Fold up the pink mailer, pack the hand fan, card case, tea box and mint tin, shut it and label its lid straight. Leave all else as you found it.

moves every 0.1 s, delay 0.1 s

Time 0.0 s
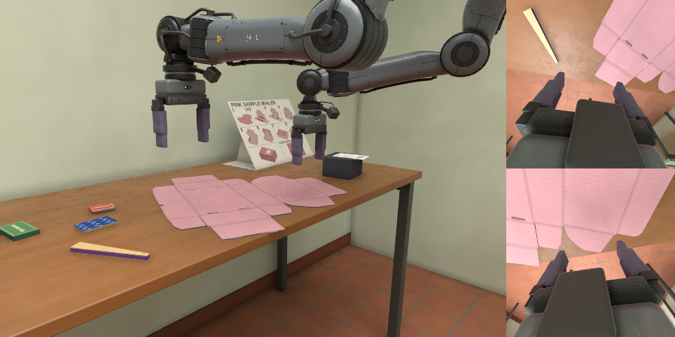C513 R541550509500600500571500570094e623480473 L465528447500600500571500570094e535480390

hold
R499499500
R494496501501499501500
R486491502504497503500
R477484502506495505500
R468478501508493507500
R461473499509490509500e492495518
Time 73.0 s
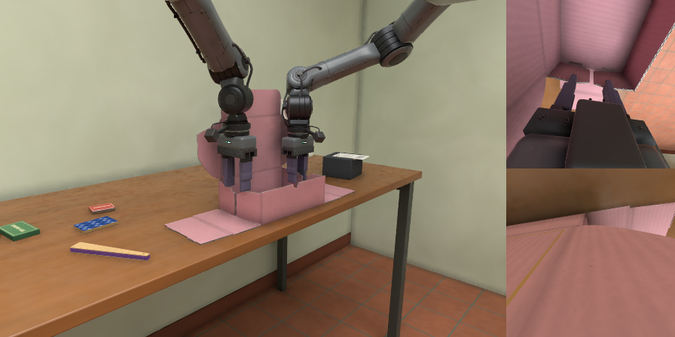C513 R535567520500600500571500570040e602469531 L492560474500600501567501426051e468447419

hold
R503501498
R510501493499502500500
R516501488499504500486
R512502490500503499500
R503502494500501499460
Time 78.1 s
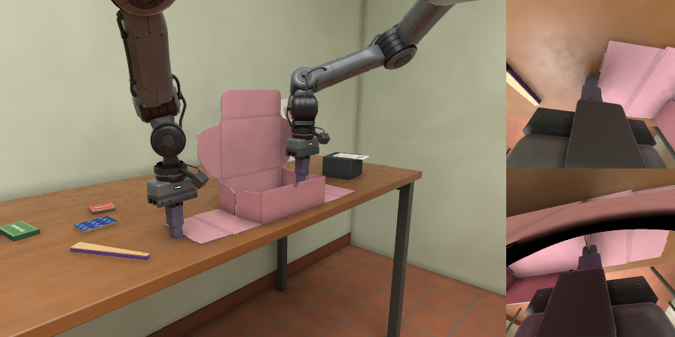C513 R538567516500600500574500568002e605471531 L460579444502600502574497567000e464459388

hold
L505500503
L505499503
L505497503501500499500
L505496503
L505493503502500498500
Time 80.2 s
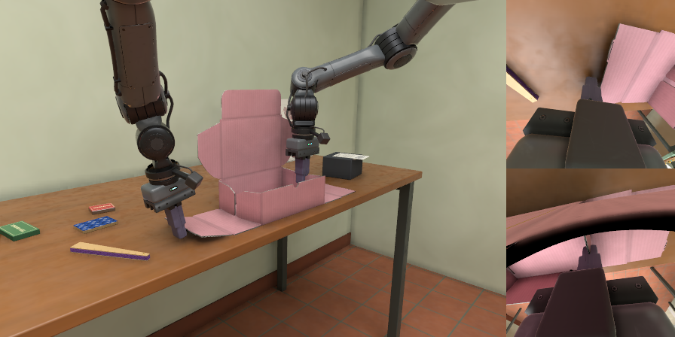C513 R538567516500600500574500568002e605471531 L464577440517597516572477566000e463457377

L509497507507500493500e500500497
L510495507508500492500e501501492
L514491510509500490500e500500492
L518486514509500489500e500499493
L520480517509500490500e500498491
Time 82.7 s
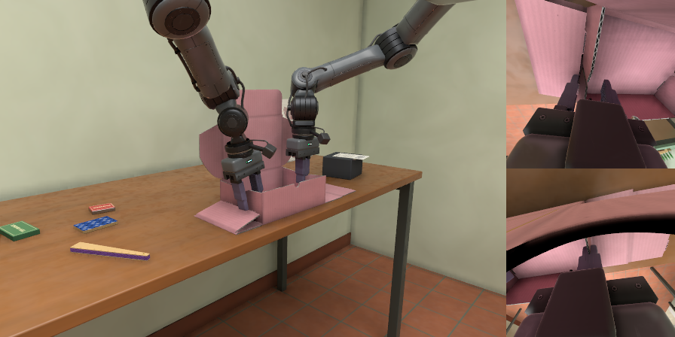C513 R538568516500600500574500567002e605471531 L500572473518598501572486568032e473464411

L494507493484502501489
L494504493486502500500
L496502494490501498496
L495504493493501497500
L494507493495500498500
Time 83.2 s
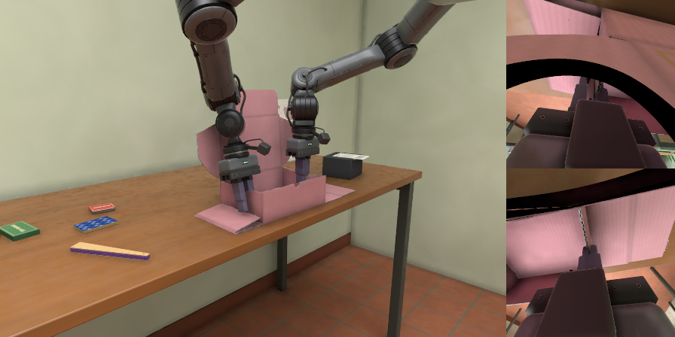C513 R538568516500600500574500567002e605471531 L498573472520596479574499567017e483464426

L494507493497500499493
hold
hold
hold
hold
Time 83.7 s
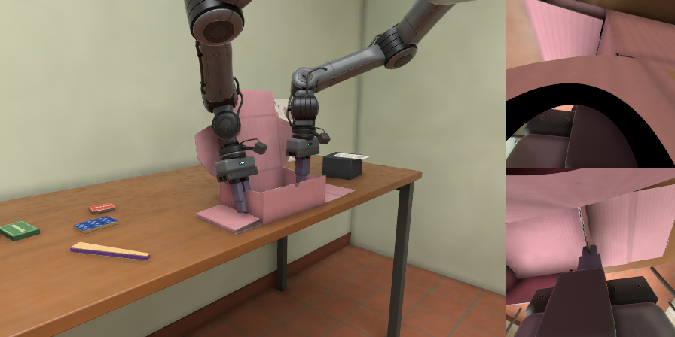C513 R538568516500600500574500567002e605471531 L497574471521595476574500567010e485464428

hold
L499498496501500500506
L499490497502500501508
L497476498505500504500e474485481
L495463500509500507500e466478473
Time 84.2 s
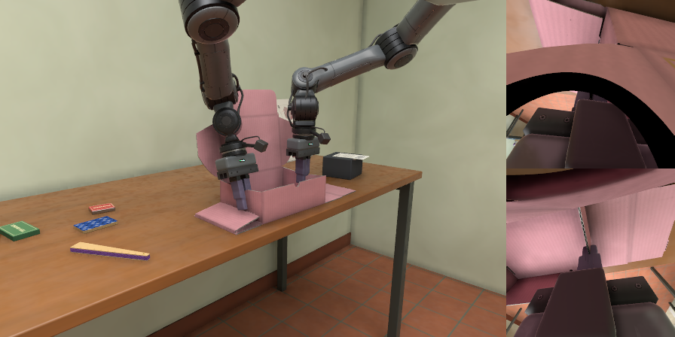C513 R538568516500600500574500567002e605471531 L497569471518596480574500567010e479461424

L495455501511500510500e467476469
L493453500513500510500e470476468
L483457492513499506500
L473466483512499501500
L480481486507500499500
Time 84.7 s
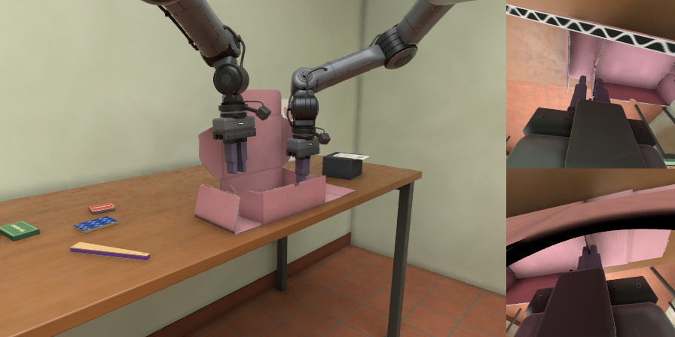C513 R538568516499600500574500567002e605471531 L489545468504600503573495568018e462449402

hold
hold
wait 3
L500501498
hold
L500501498
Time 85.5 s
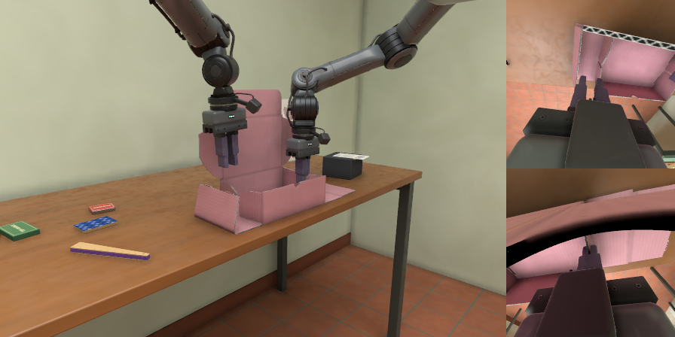C513 R538568516499600500574500567002e605471531 L487544467505600505574493567018e461448399

hold
L500501498
hold
L497501495503500497540
L492502491508499491540
L486505486511499488540
L484509483512500487540
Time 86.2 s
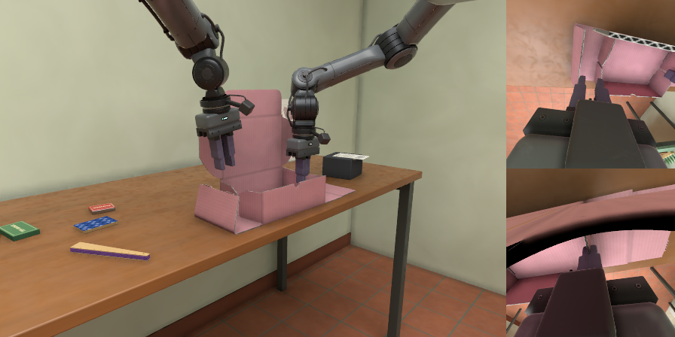C513 R538568516499600500574500567002e605471531 L484545464516598515571478567035e459448387

L487517486511500487540
L493528492510500489540
L501538499507500493530e507517499
L505546502
L508543505
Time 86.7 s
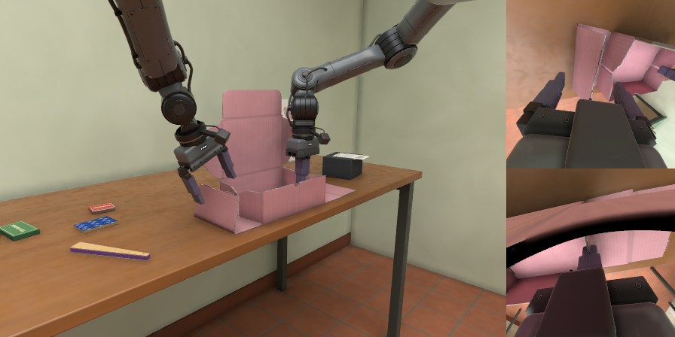C513 R538568516499600500574500567002e605471531 L481562462531591529566458562094e463456380

L508533504
L506521503
L505512502
L507507504
L510503507
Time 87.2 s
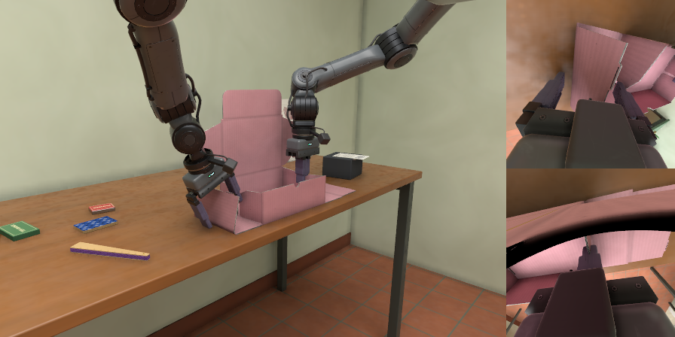C513 R538568516499600500574500567002e605471531 L484573465531591529566458562094e466463386

L511501508
L508500505
L504497502502500498500
L504494502503501497500
L505490502504501496500
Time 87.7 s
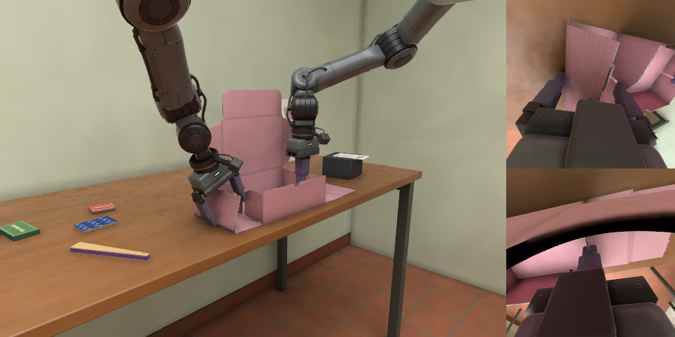C513 R538568516499600500574500567002e605471531 L486572466531590529566457561094e467463387

L506485503505500494500
L508482505506500493500e495493491
L511480507506500493500
L516480509505500495500
L522481511
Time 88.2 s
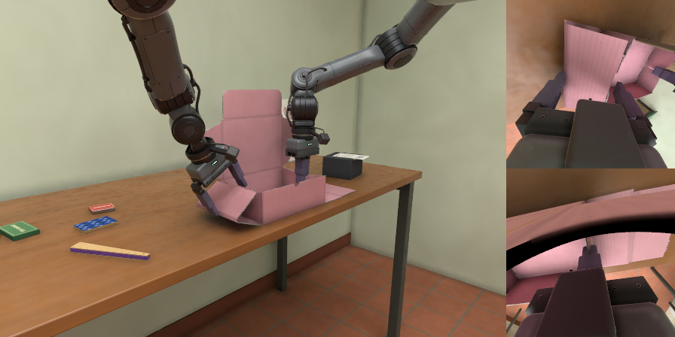C513 R538568516499600500574500567002e605471531 L488562468537586536563448558094e464460382

L528484513501501498500
L531488514500501499500
L530493513500501500500
L528500508499501500500
L526507505498501500492
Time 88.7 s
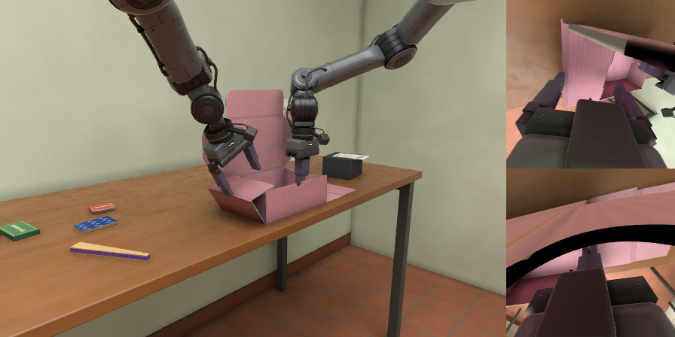C513 R538568516499600500574500568003e605471531 L497554475533588533565453560094e464459386

L525512504497500500500
L523515503498500499500
hold
hold
L518514497502500493500
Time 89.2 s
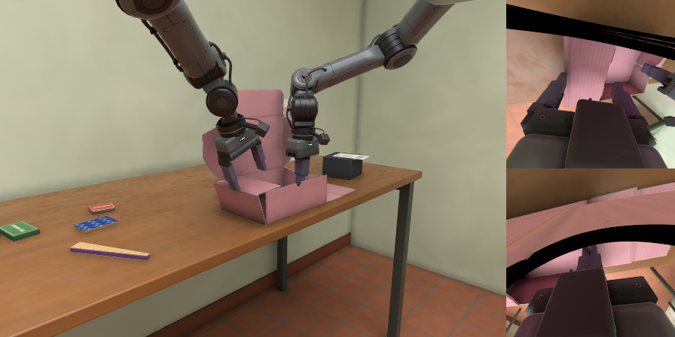C513 R538568516500600500574500568003e606471531 L499554477527592528568461562087e465459391

hold
hold
hold
L510507498503499493508
L502502498504498492500
R505509498 L494502493505498491500e497498482
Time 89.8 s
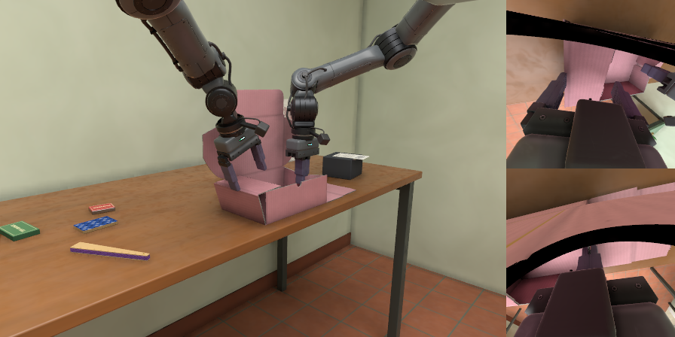C513 R538568516499600500574500568003e605471531 L499554477529591529567459562086e464459390

R507509500500499499500 L486506486506499492500e497498477
R509510501500498499500 L482511484506499493500e499500478
R508510501499498499500 L483515486505499495500
R508511500 L486518489503500497500
R507512498 L488519490
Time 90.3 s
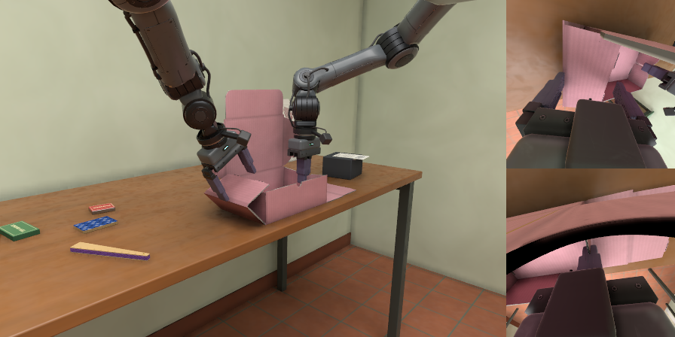C513 R539568518499600501572500569002e607471532 L491559470537585536562448559094e464459381

R506513498 L490517491
L492517490
L495516493500500499500
L500514498501500499500
L506507503502500498500
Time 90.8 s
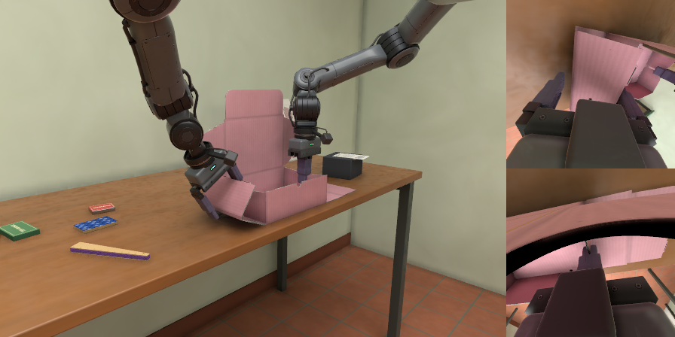C513 R539568518499600501572500569002e607471532 L487568467539584537561446558094e466463382

L510498507503500497500
L511489508
L512483509
L512482507499500501500
L514484506498500501500
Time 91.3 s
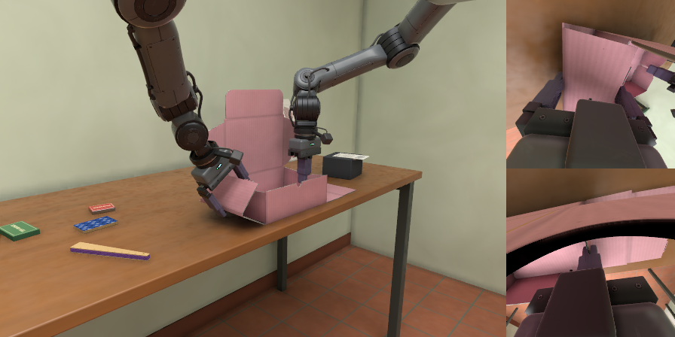C513 R539568518499600500572500569002e607471532 L492563471541582540559443557094e466462382

L517487505498500502500e496494505
L521489505498500503500
L522493505496500504500
L522497506495500504492
L518501507495500504500
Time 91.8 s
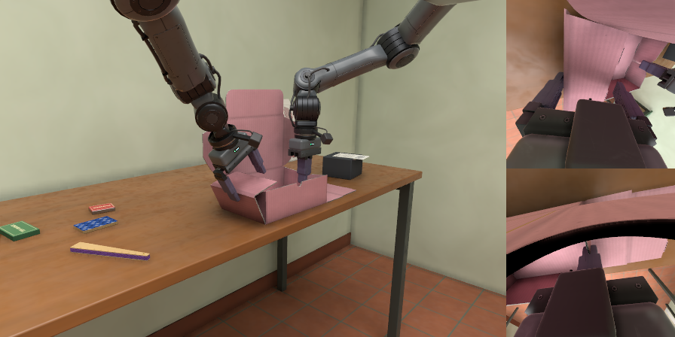C513 R539568518499600500572501569002e607471532 L501557475535587535563450560094e465461387

L514504506496500504500
L509504503
L506502501499500500500
hold
hold
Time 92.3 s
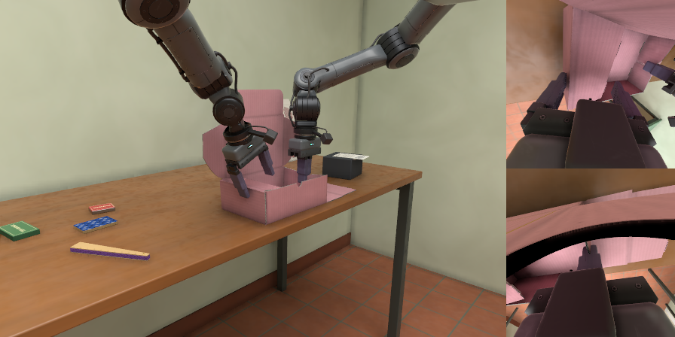C513 R539568518499600500572500569002e607471532 L505558477530591530565458563087e466462392

hold
hold
L504505498500500499484
L503510496498500501482
L503517497496500504500
L502522498493500506500
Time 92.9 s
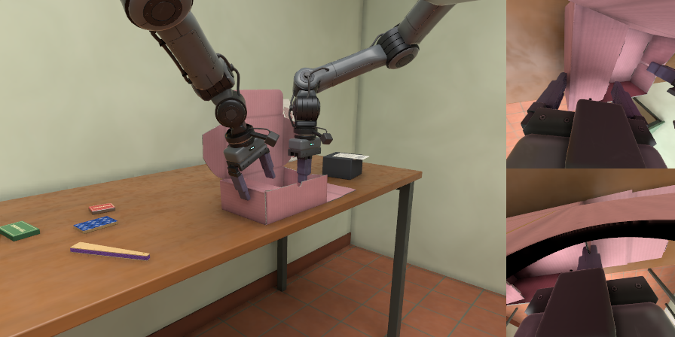C513 R539568518499600500572500569002e607471532 L506562476527592527567462564086e468464394

L500522497489500507500
L500521497487501505468
L499520496486501504500
L500517497486501502490
L501513497486501500490
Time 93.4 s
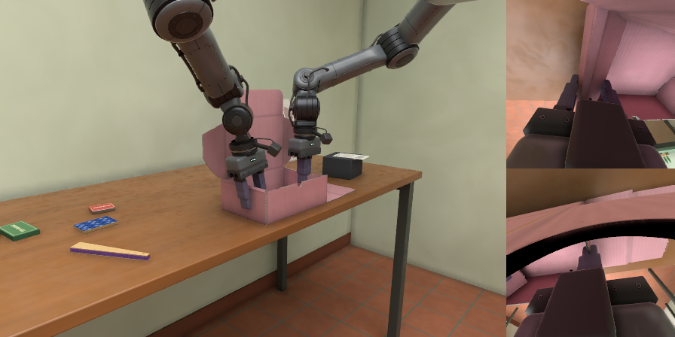C513 R539568518499600500572500569002e607471532 L503571474517599501570488570045e475466412

L498510494486501500490
L496507493487501499476
L494504492489501497469
L495503493493501497500
R505513497500500499500 L495504494496500498500
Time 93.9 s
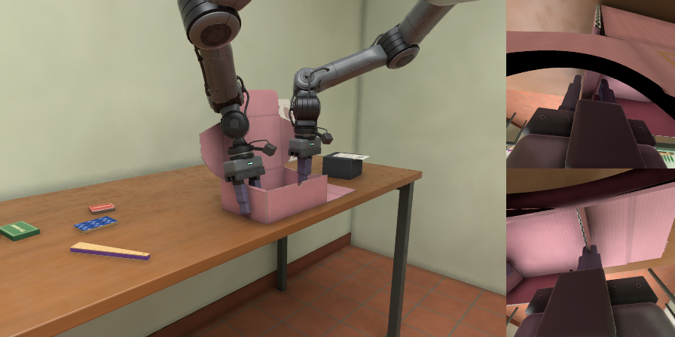C513 R540568518499600500572500569002e607471532 L501574471520596479572500570024e484466426

L498504497498500498500
hold
L499503497498500501490
L499503497498500502500
hold
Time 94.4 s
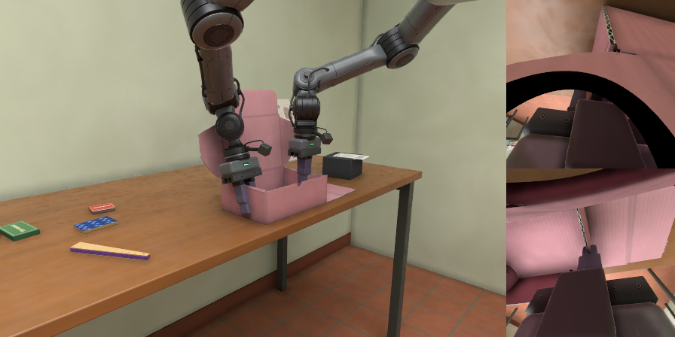C513 R539568518499600500572500569002e607471532 L500575471523595480572498570018e484466426

hold
hold
L499501496
L498499495
hold
hold
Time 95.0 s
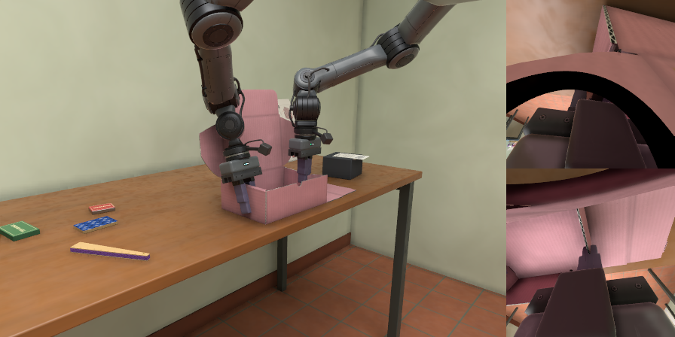C513 R540568518499600500572501570002e607471532 L500574471522595479572498569017e484466426

L498500496
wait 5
L498501495499500501490
hold
hold
hold
hold
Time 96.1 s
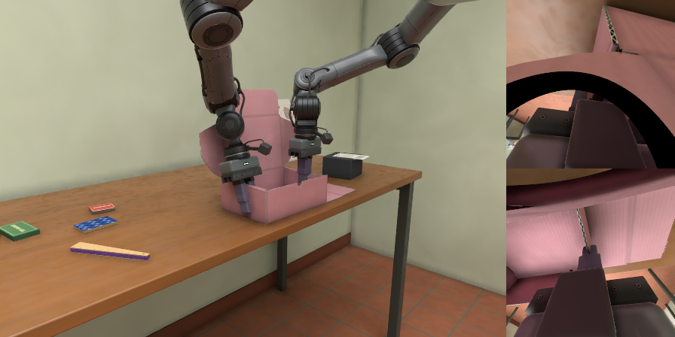C513 R540568518499600500572500570002e607471532 L500574471522595479572499569014e484466426

L499500496499500501493
L499500496499500501493
L499501497500500500493
hold
hold
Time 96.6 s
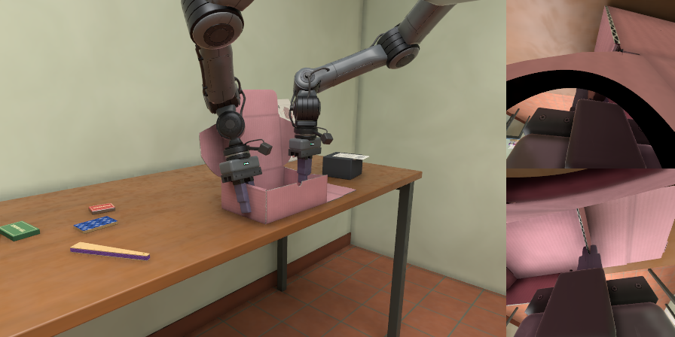C513 R540568518499600500572500570002e607471532 L500574471521595478572500569013e484466426

L500503498500499500506
L501506498
L502509498
L502512498
L503515497500500500500
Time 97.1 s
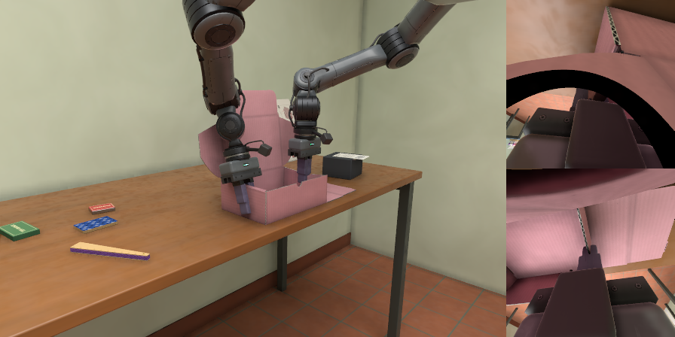C513 R539568518499600501572500569002e607471532 L500575471521595478572500569014e485467427

L504516496e508504505
L505516495
L506517494
hold
hold
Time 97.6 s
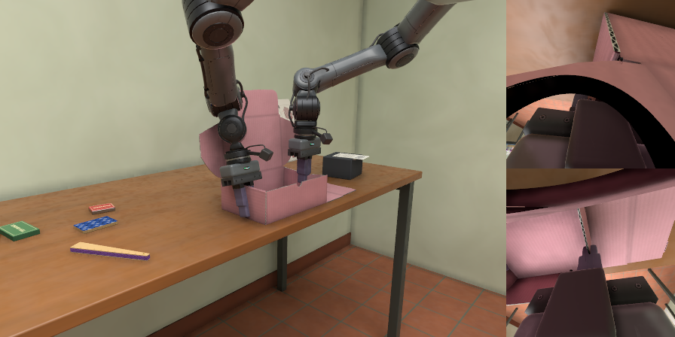C513 R539568518499600501572500569002e607471532 L499577472518597481572500569014e485466426

L507515492
hold
hold
R505506499499500499528 L507511493
R504501501 L507508493
R503500501
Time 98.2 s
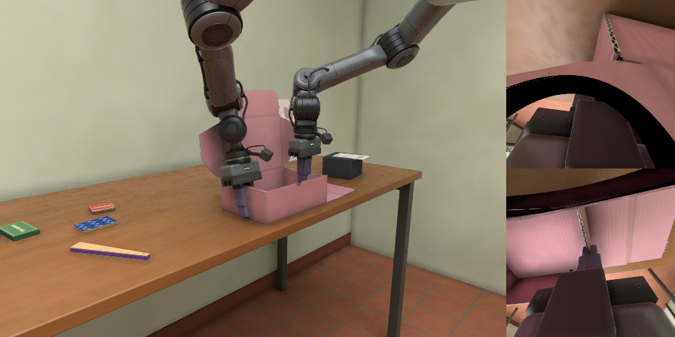C513 R540568518500600500572500570004e607471532 L499577472518597481572500569014e484467426

R503496500
R503477498e502488508
R507459500500499500470e505477517
R514459509e511469523
R524471516e519468523
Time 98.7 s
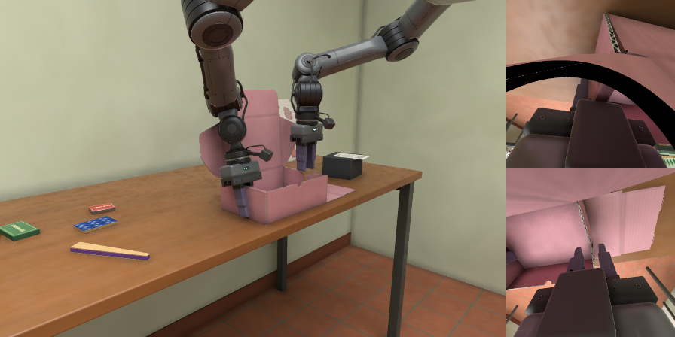C513 R542554520499600500571500570030e610462539 L499577472518597481572500569014e484466426

R533491525499501500500e528475518
R537509531e535486511
R539516533499500500500
R539517533499499501500
R536521533499500501500
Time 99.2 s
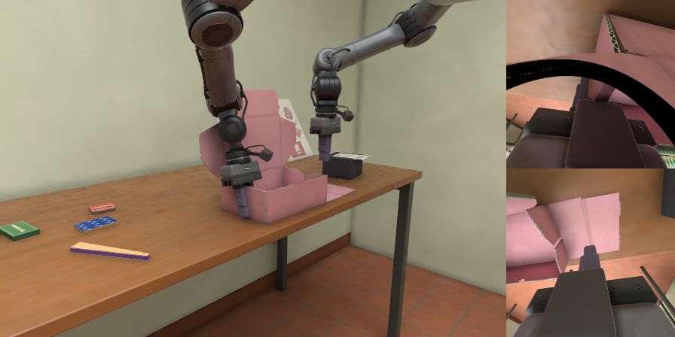C513 R561556537499600499571502570000e628454545 L499577472518597481572500569014e484466426

R534526531
R529533528499500501500
R525536524
R514523514
R505508504
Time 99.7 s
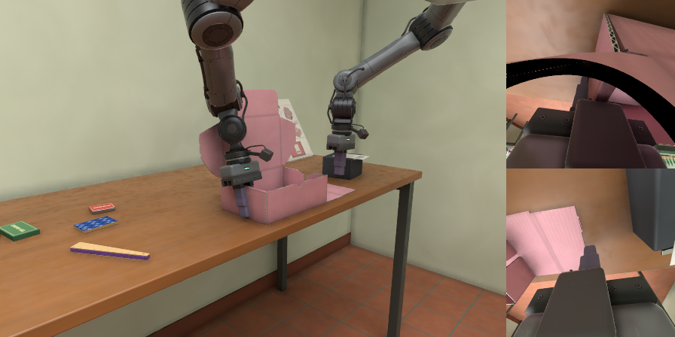C513 R574571551498600497572504570000e635457543 L499577472518597481572500569014e484466426

hold
hold
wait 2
R503501498
R503501497
hold
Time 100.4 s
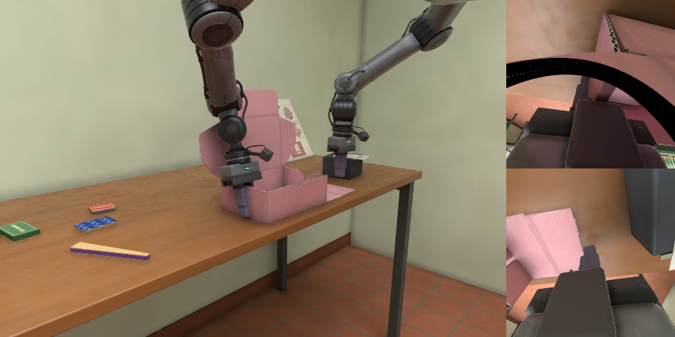C513 R574571551497600498572504570000e635458543 L499577472518597481572500569014e484466426

hold
hold
R501504499
R500509499
R500513498
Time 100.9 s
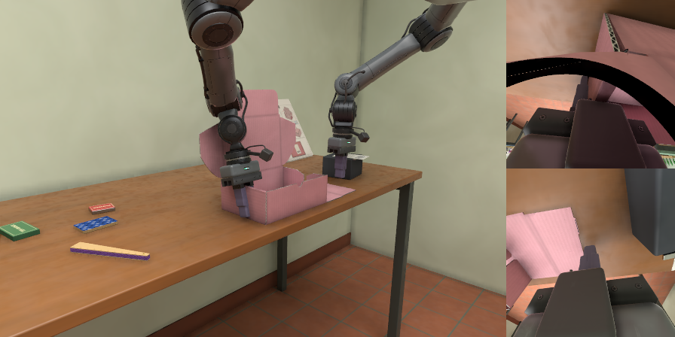C513 R574573551497600498572504570000e634459542 L499577472518597481572500569014e484466426

R501514499
R501513499
R500511497
R497506494
R494502491
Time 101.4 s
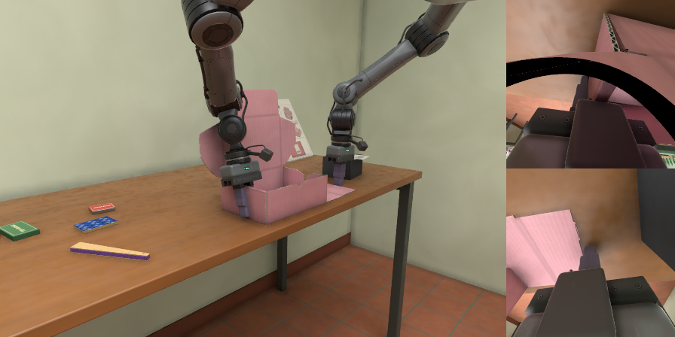C513 R573579550498600498572503570000e631462541 L499577472518597481572500569014e484466426

R494501492
hold
R498500495
R498499495
R498498496
R497496496
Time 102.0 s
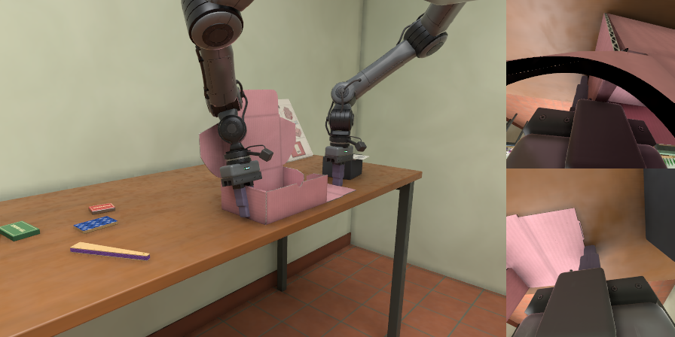C513 R572579549498600498572502570000e630462541 L499577472518597481572500569014e484466426

R497492496498500502500
R496489495
R494484493497500503500
R492481491496500504500
R490481488495499506500
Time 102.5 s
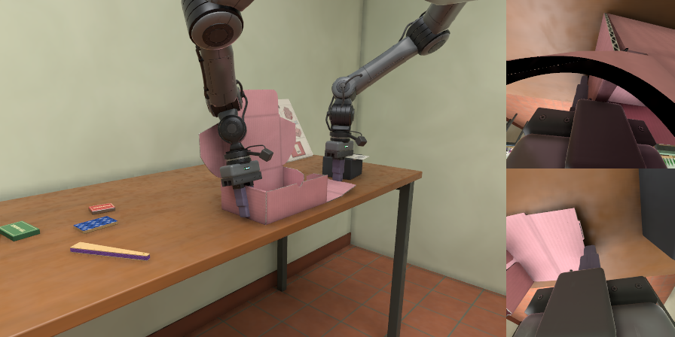C513 R571572548496600496572506569000e634459542 L499577472518597481572500569014e484466426

R488483487494499506500
R486485485495500505500
R487488486496500505500
R500493498496500505500
R515501511496500505500e515491502
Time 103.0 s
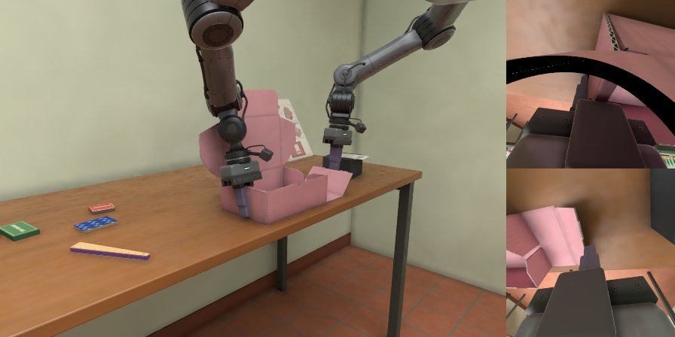C513 R567563544488599489571516569000e638456543 L499577472518597481572500569014e484466426

R525519515e512499498
R527535509499500501500e505511494
R519534496 L506508493
R509522489499500501500
R496511485495500506500
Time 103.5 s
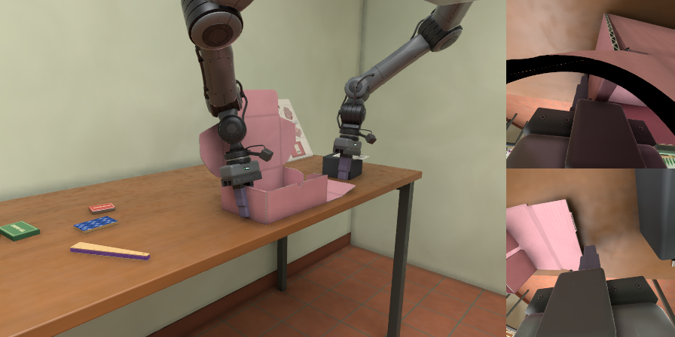C513 R576576547485598485570521568000e641459541 L499577472518597481572500570014e484466426

R487504482490500510500
R481500479488500513500
R472499471487500514500
R466499466488499513500
R462499464491499511512
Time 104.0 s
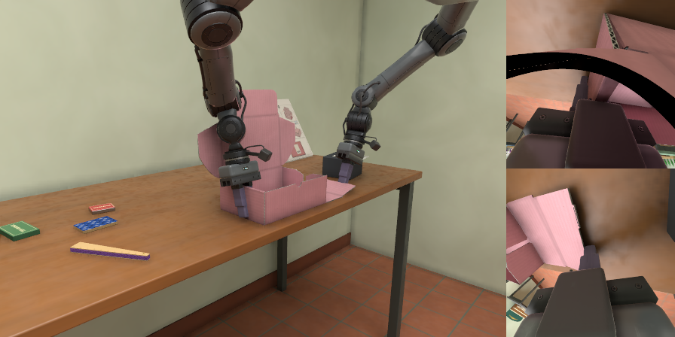C513 R573577542469590470566543562000e643462539 L497577470518597481572501569014e483466424

R464495466493499508500
R467491467495499507530
R500502497500500500505 L499500496500500500500
R502505498500500499500
R504507499 L495501492499501500500
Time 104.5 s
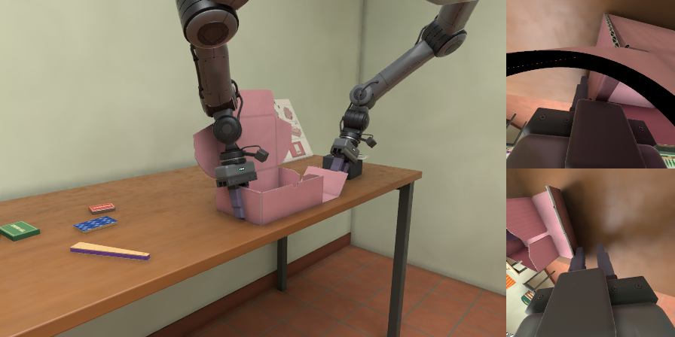C513 R566572537463585463561553559030e643462539 L496577470518597482571500570014e483466424

hold
hold
hold
R499498501
R495490498500501502500 L503505497496500497500
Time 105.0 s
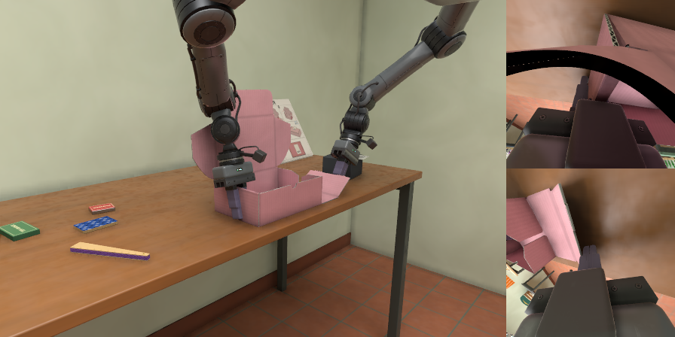C513 R567574536465586464562550560000e643463539 L495577468517597482572501570014e481466422

R491482495499502504500 L504507496494500495500
R488480490498501504500 L504508495
R484482486497500504500
R481490483496500504500
R481497481497500503500
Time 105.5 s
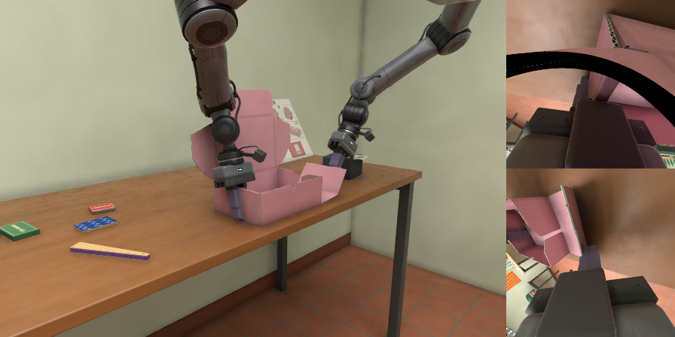C513 R561565531458583462559556557000e646461539 L495577468518597481571501570014e482466423

R487500487498500502500
R496501495
hold
hold
R498511504502500497500
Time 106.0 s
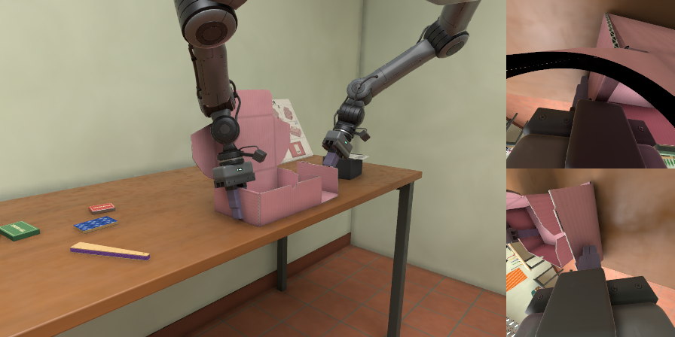C513 R557565527457581460558559556000e644463539 L495577468518597481572501570014e482466423

R496522508506499494500
R493524510509500491500
R495522510511500488500e473505501
R498516508513500486500e475502502
R500511504513501487500e479502500
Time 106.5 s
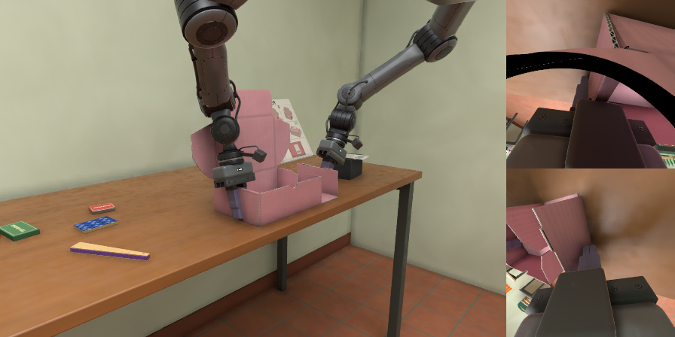C513 R555575531470591472565541564000e632466539 L495577468518597481571501570014e482466423

R499510500511501489500
R498509499508500492500
R496505497505500495500
R493502493
R493500492
